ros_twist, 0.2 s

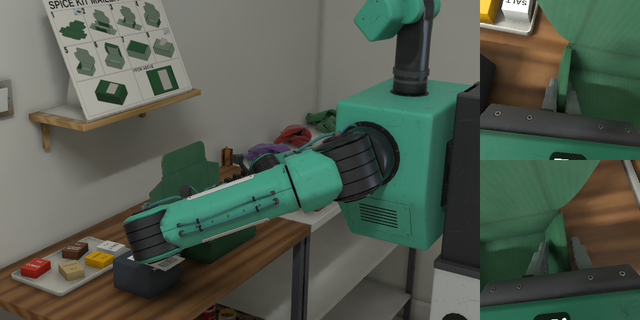R 592 -106 865, 65 0 -76, 0 -100 0, 37. L 594 98 845, 66 -1 -75, -1 -100 1, 9. Base. Camera -469 1473 1652, 51 -80 -31, -84 -54 1

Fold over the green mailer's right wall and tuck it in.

right_twist: {linear: {x: -0.002, y: -0.004, z: -0.008}, angular: {x: -0.05, y: -0.07, z: 0.03}}
right_gripper: {position: 0.037}
left_twist: {linear: {x: 0.000, y: 0.000, z: 0.000}, angular: {x: 0.00, y: 0.00, z: 0.00}}
left_gripper: {position: 0.007}
cmd_vel: {linear: {x: 0.000, y: 0.000}, angular: {z: 0.00}}
